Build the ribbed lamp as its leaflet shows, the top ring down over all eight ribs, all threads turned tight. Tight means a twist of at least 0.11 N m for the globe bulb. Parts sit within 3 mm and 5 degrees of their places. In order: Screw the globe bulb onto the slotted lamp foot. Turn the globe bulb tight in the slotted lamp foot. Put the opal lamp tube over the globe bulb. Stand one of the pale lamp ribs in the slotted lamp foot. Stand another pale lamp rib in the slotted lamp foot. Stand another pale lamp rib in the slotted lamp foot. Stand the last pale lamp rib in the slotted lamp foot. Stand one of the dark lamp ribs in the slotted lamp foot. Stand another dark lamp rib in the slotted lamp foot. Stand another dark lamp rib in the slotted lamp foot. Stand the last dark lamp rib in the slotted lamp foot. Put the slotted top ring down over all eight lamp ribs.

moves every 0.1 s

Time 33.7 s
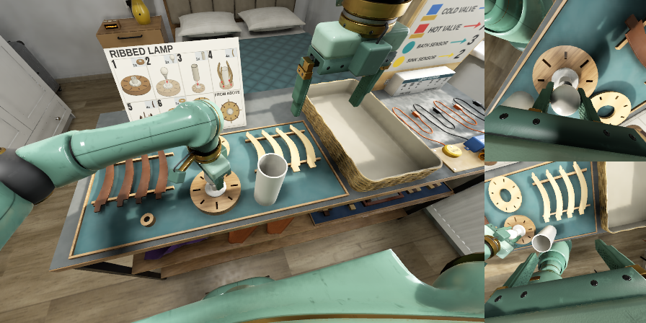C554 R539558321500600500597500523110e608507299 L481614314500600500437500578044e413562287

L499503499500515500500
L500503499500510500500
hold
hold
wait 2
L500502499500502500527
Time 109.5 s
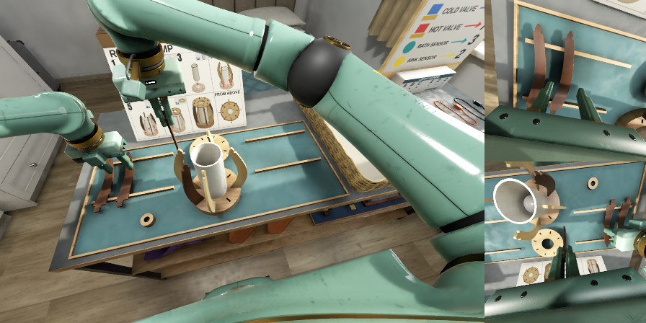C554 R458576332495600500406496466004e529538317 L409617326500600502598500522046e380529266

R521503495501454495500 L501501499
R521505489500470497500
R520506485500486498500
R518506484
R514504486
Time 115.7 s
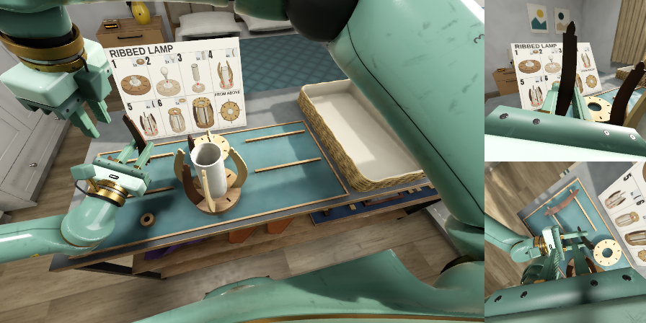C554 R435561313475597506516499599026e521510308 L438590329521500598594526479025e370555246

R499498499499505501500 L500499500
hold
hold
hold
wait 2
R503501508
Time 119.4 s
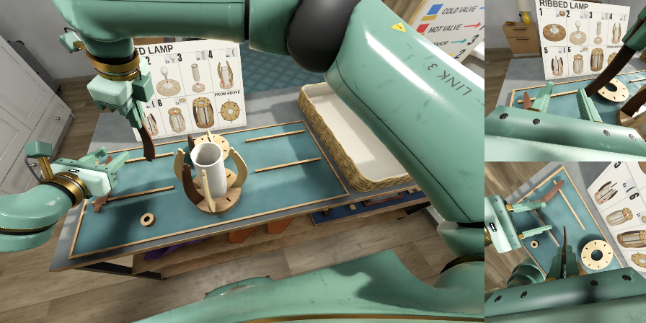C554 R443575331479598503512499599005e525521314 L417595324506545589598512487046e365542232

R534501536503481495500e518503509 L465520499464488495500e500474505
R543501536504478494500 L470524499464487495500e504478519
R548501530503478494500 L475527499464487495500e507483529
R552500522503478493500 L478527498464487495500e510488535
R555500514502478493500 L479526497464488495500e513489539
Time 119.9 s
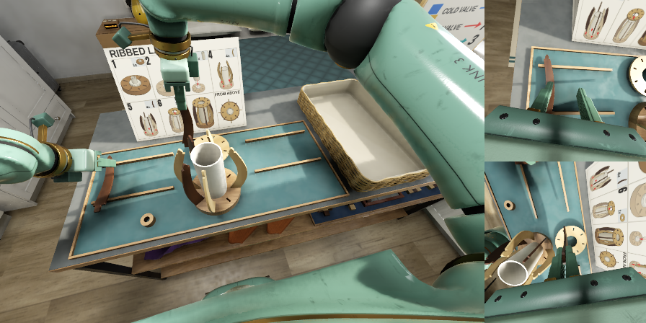C554 R467576346487599502473494596005e539524320 L402609323497589545600500507046e367533240

R558501505502478493500 L479525496464488495500
R558502496501478494500 L481521496467489496500
R556501487500477494500 L486515497474491497500
R551501479500477493500 L492510497483494498500
R537502469500480494500 L496505498491497499500
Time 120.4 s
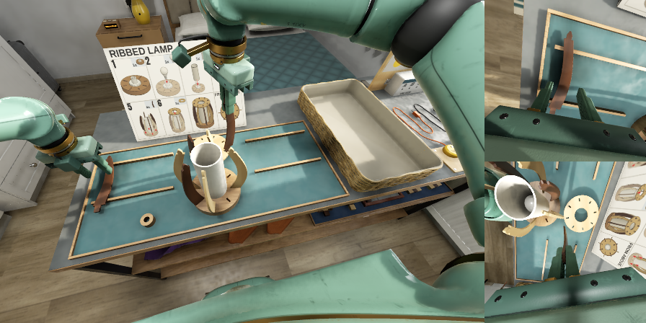C554 R494577341496600501437497577005e564524322 L395617322500600501597500523046e374531258

R520503462499484495500
R502504465499490496500
R490505473 L500500499500500500500
R486506480
R488505485
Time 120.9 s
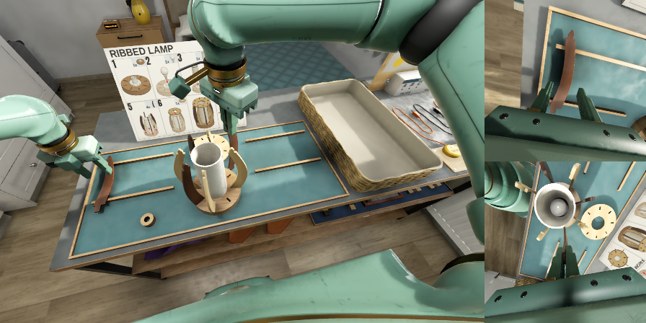C554 R493579327501600500428500569005e566524322 L395617322500600500597500523046e375531259

R493502491
R496500495
R498500498
hold
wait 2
R501499499500499500500
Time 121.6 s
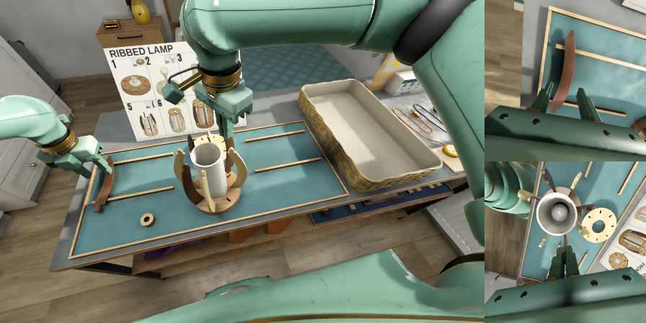C554 R492580325500600500428500569005e563524322 L395617322500600500597500523046e375531259

hold
hold
R500500500
L500501500
R500502499 L500507500
R500503498 L501514500500501500500
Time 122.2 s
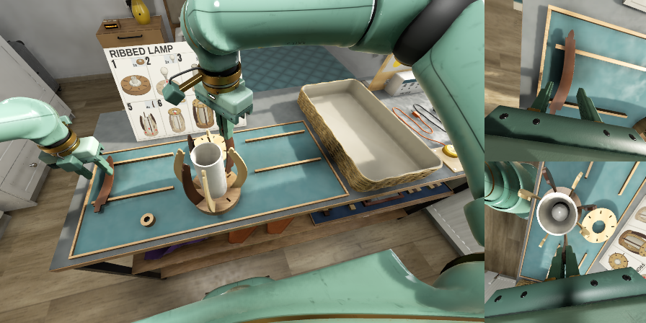C554 R492580325500600500427500569005e563524322 L395619322500600500597500523046e375532260

R499504497 L501521500
R499505498 L501524500
R500506498 L500521500
R500507499 L500515500
R501507500 L500509500
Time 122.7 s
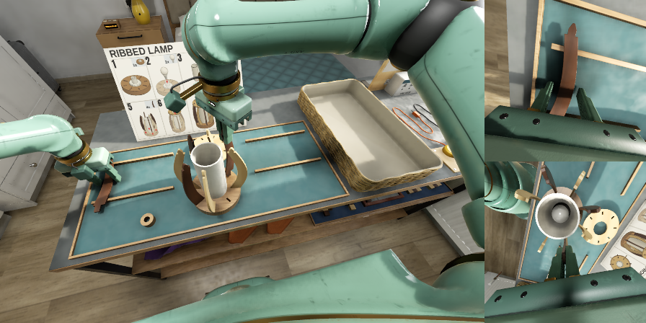C554 R491583324500600500427500569005e563526323 L395630322500600499598500522046e377537262

R500507500 L500504500
R500505499
hold
hold
L500499499500500500473
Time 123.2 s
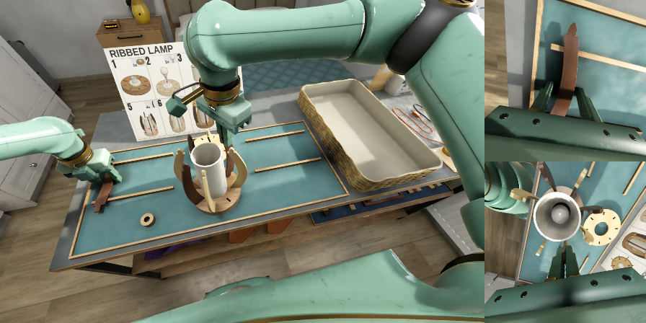C554 R491585324500600500427500569005e563527323 L395630322500600500598500522044e377538263

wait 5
L500500500500500500490
hold
hold
hold
R501503500 L501490499
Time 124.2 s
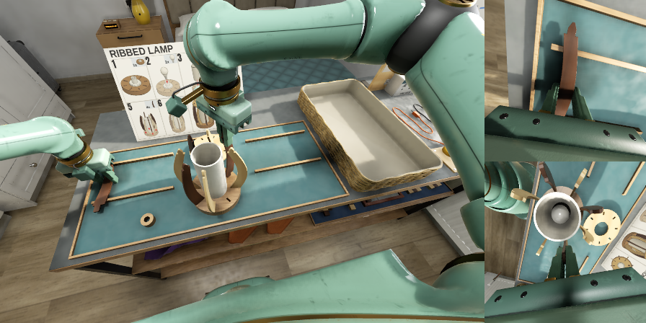C554 R491585324500600500427500569005e563527323 L395630322500600499598500522026e377538263

R501506500 L502479500502501500500
R500508500 L508469502509503501500
R500508499500500500519 L515465504517506503500e488480478
L523466506526509504500e485486471
L530469507533512505500
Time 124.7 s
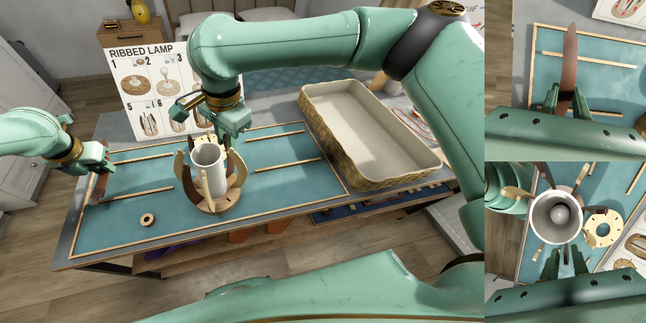C554 R492589324500600500427500569024e563530323 L402614324497596528599500512026e372531254

L534471508537513505500
R500496500 L536470508538513504500
R500488500 L536472508538513504500
R499478499 L535474507538513505500
R492467497500504501500 L536475506538513505500
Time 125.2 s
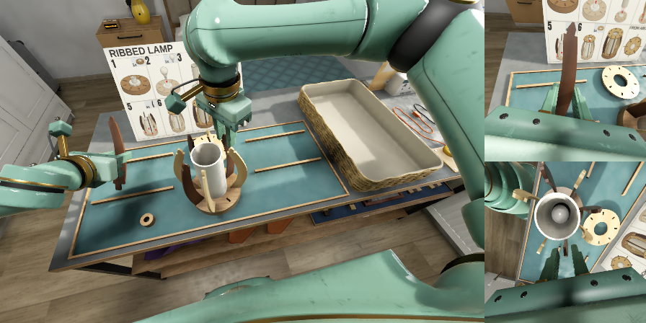C554 R491584324500600500427500569024e563527323 L418602328502563577599507492026e367539241

R482462495500509502503 L536477504538513505500e502532497
R466469491500518504500 L535479503538513504500e505531503
R451479488499525507500 L533480501536512504500
R443485487499529508500 L526486499527509503500
R442485487499530509500 L517491499518506503500
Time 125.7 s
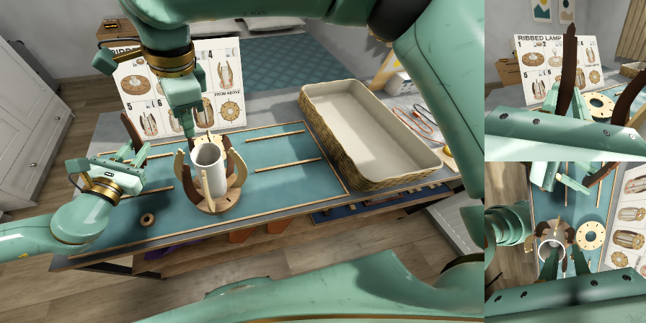C554 R469569320491600501460496591027e549515320 L437591329519507598595523480025e369554243

R443485486498529509500 L509495499510503502500
R443485487498529509500 L504498500505501501500
R443486487497529510500
R446486488497528510500 L500500500
R458489491497522508500
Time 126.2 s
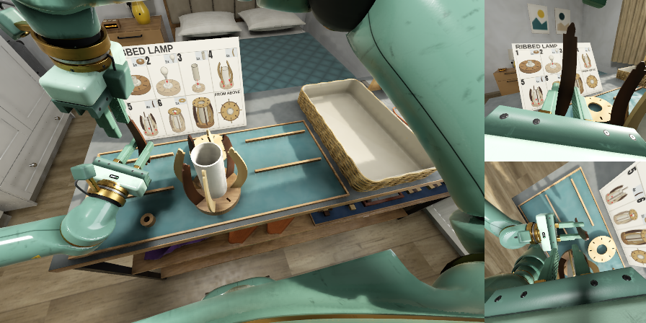C554 R441562314478597504510498599027e527509311 L438590329520500598595526480025e370557244

R471492494498515506500
R485496497499508503500
R493498498500504502500
hold
hold
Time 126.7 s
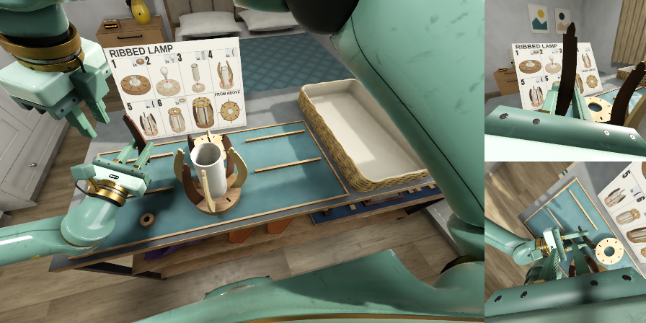C554 R435561312475597505521500598027e521508307 L438590329520500598595526480025e370557244

hold
hold
hold
R504500509
R508501519
R513503530499500499500
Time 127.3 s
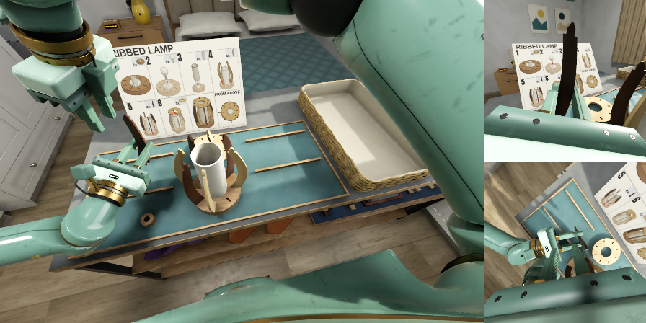C554 R437561318475597505521500598027e522509309 L438590329520500598595526480025e370557244

R514507533
R509518524
R502527512
R498528503
R498522500
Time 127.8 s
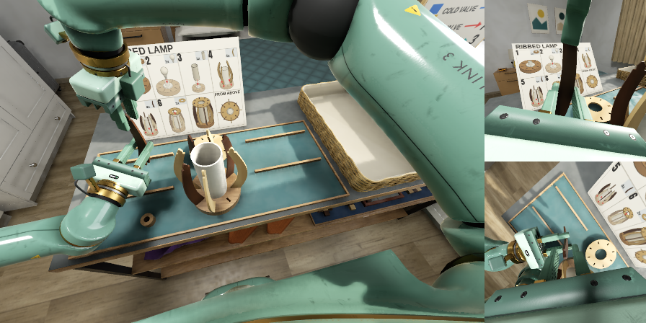C554 R440571326476597504521501598027e524517312 L438590329520500598595526480025e370557244

R500513499
R500505499500500500473
R500501499
hold
L500499500500500500500
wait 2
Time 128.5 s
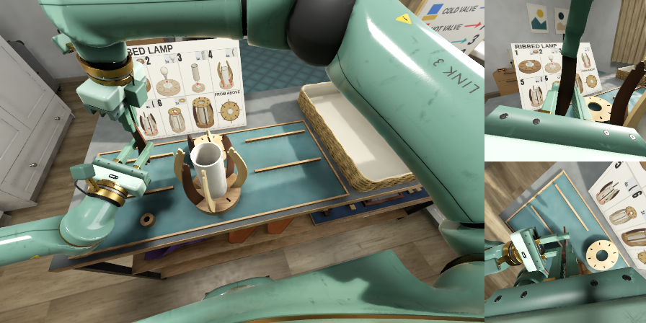C554 R440575326476597504520501598005e524519313 L438590329521500598594526480025e370557244

hold
hold
L500499500500500500521
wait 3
L501500499
hold
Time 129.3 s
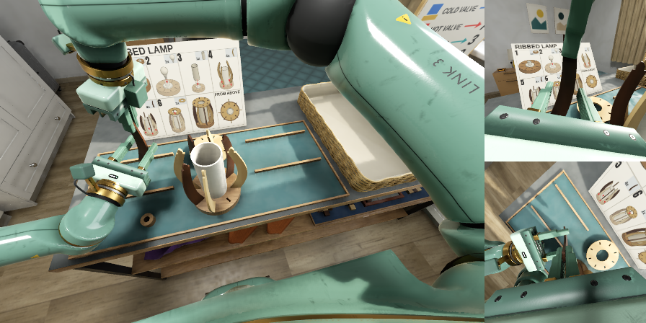C554 R439575326476597504521501598004e524519313 L438590329521500598594526479046e370557244

L500500498
L498500491
L492500484497499500500
L475504486486494498500e489481478
R500499498 L459508492474490496500
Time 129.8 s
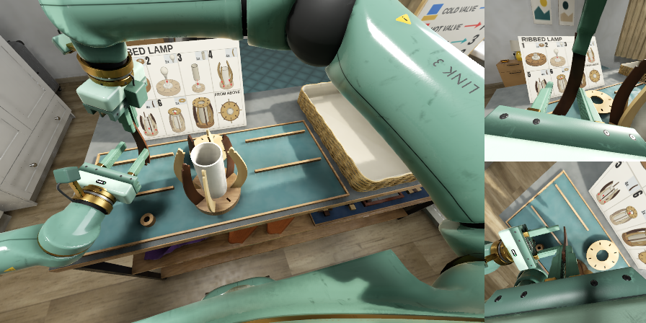C554 R439575326476597504521501598004e524519313 L431591325516513598596522481046e368554238

R501500491500502499500 L455510498467489495500
R501500481499503499500 L459510500465489495518
R503500468499505498500e500486496 L469508502466489495500
R505501459498506497500e498482493 L478508503467488495500e502471517
R510502453497508496500 L487508504466488495500
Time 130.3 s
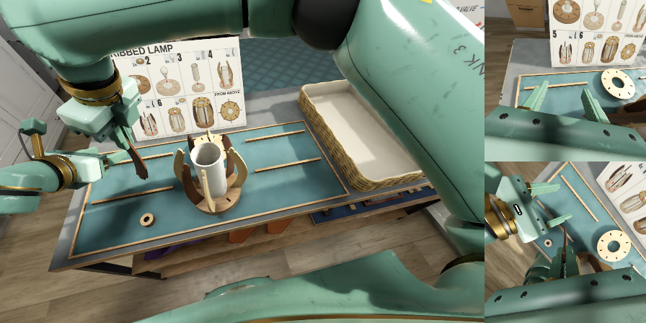C554 R441575312479598504528502596004e524514311 L414596326502565576600505494064e365538233

R516501449497509496500 L493507505464488495500
R525501450497509496500 L498506506462488496500
R532501453497509496500 L501504506461487496500
R539501460497509496500 L509505510463490496500
R545501466497509496500 L519508516466495497500
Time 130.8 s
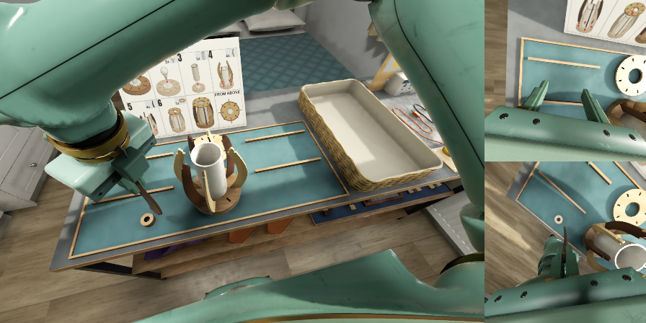C554 R456576288486599504544503590004e528502308 L414599330499598521599499512064e375524257

R551501474497509496500 L532511522475503498500
R554501482497509495500 L542514525488511499500
R556501490498509495500 L545516526498516500500
R557501496498509495500 L545517527502517500500
R555500507498509495500 L545516528504518500500e534514526
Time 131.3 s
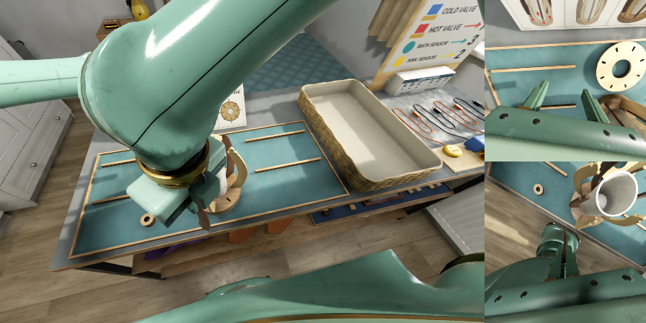C554 R484576282494600501558503581004e545493309 L436607343502600505600499490064e395528281

R553500519498510495500 L546517528505518499500
R542501529499509496500 L546517528505518499500
R526502536499508496500 L545517528505518500500
R508504535500505497500 L538514523505516500500
R493505528 L527510517504512500500
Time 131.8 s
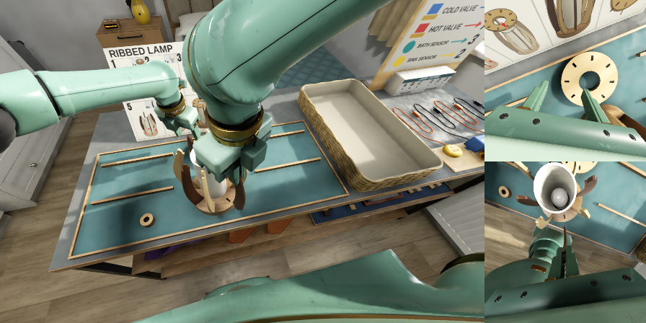C554 R498578297500600500568500573004e563495311 L457615356505599510592499460064e415538292

R486505519501501499500 L515506510503507500500
R486504514 L507502504
R490502509
R494501505
hold
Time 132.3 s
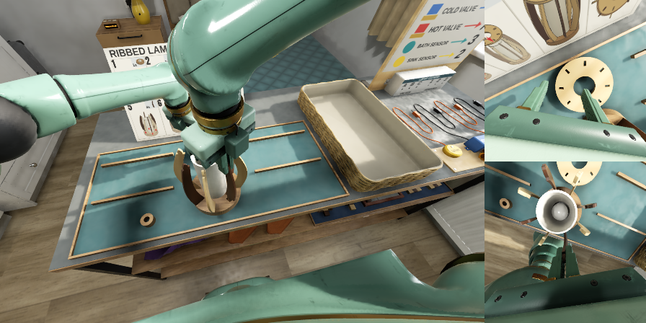C554 R493580302501600500569500573004e558498313 L460616358505599512590500457064e419541293

hold
hold
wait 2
R499501501
R498502502
R498503502
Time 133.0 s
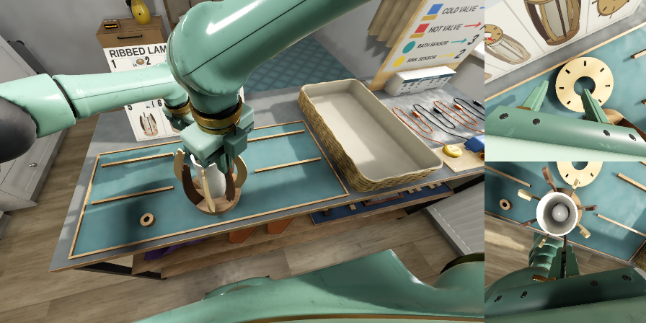C554 R492580303500600500569500573004e558498313 L460616358505599512590500457064e419541293

R498503501499500501500
R499505500
R500506500
R500508500
R500507499
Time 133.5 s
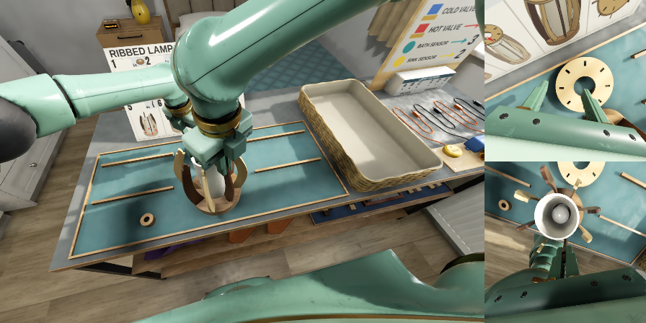C554 R492584303500600499569501573005e558500315 L460616358505599512590500457064e419541293

R500505499
R500502499500500500500
hold
hold
R500503499 L501500497500509500500
R500506500 L502500494499520500500
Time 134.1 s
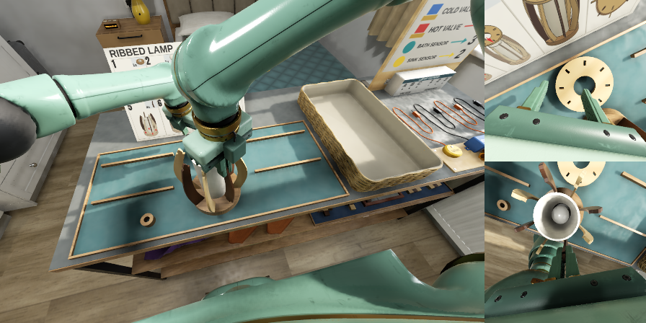C554 R492585303500600500569500573004e557501315 L460616358506599512588500453064e419541293

R500508500 L502501490498533500500
R500508500500500500519 L503501487497545501500e497507498
L504502485498553500500e498509499
L505502485498555498500e499511498
R500499499 L505503484499556497500e498513498
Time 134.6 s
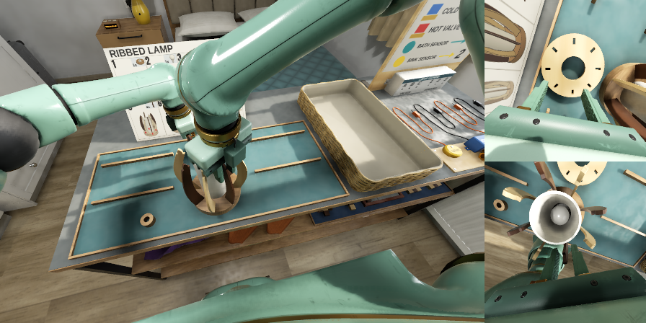C554 R492588303500600499569500573023e556503316 L462617352512599500528497404064e417546292

R500497499 L505502484500556495500e499513498
R500490499 L504503485500554494500e500513498
R501481499 L504505486501550493500e502513499
R504470501 L503515489501537495500
R510464504 L502524494500520497500
